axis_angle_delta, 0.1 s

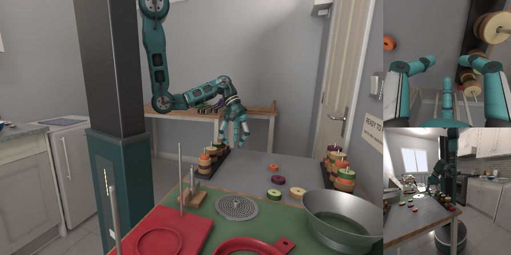R 282 -237 959, 0 1 -100, 17 99 1, 49, tips 0 -33 153, 29 17 152, -29 16 152. Base. Camera -469 -625 1231, 75 62 -25, 64 -77 -2

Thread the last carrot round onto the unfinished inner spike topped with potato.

position: 1.1 -5.2 -1.3; rotation: -0.19 0.03 -0.98 2.3; gripper: 5.0; thumb: 0.0 -0.1 0.0; index: 0.0 0.0 0.0; middle: 0.0 0.0 0.0
base: 0.0 0.0 0.0
